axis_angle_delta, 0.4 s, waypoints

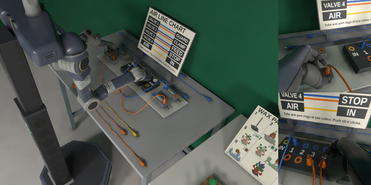R 552 -68 921, 5 56 -83, 100 -8 0, 16, tips 15 25 124, 15 69 125, 7 43 70, -10 40 64, -21 39 57. L 535 226 923, 6 -56 -83, -100 -9 -1, 15, tips 15 -26 124, 15 -68 125, 6 -43 73, -10 -40 63, -21 -39 57. Base. Camera -221 -1030 1980, 45 56 -70, 79 -61 1

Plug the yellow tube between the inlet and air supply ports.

right position: -2.2 -3.3 6.3; rotation: -1.00 0.03 0.04 14.2; gripper: 1.6; thumb: 0.0 0.1 0.0; index: -0.1 -0.1 0.0; middle: -0.1 0.0 0.4; ring: 0.0 0.0 0.2; little: 0.0 0.0 0.3
left position: -1.8 1.7 5.8; rotation: 1.00 0.06 -0.06 15.8; thumb: 0.0 0.0 0.0; index: 0.0 0.0 0.0; middle: 0.0 -0.1 0.1; ring: 0.0 0.0 0.3; little: 0.0 0.0 0.3
base: 0.0 0.0 0.0
